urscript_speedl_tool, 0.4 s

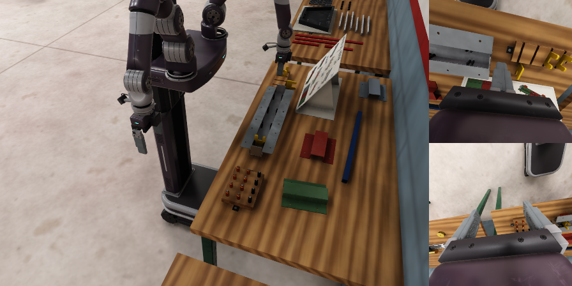R -228 687 761, 0 100 -1, 36 1 93, 94. L 321 837 1433, 0 100 0, 36 0 93, 0. Base. Camera 1855, -2 68 73, 100 2 0

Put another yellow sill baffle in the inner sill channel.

speedl(in_tool([0.000, 0.000, 0.000, 0.00, 0.00, 0.00]), a=5) # right
rq_move(0) # right
speedl(in_tool([-0.109, 0.123, 0.070, -0.02, 0.36, 0.13]), a=5) # left
rq_move(187) # left
set_base([0.000, 0.000, 0.000])
